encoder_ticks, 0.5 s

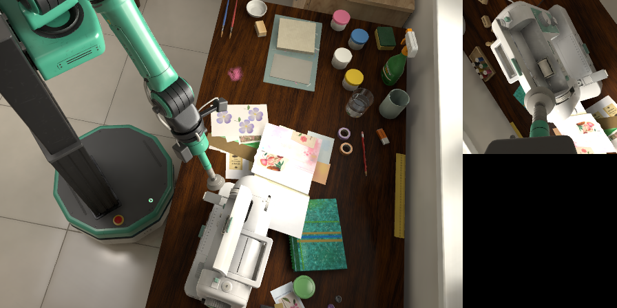R joints 79 30 4 105 0 13 90, 170 -547 1177, 9 -46 -88, -17 87 -47, 40. Torso joints 945. Camera -43 -806 2123, 28 29 -92, 82 -57 7
2943,2386,2095,3248,2052,2191,3069,40,945

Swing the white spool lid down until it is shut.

2952,2429,2094,3200,2048,2183,3068,40,945
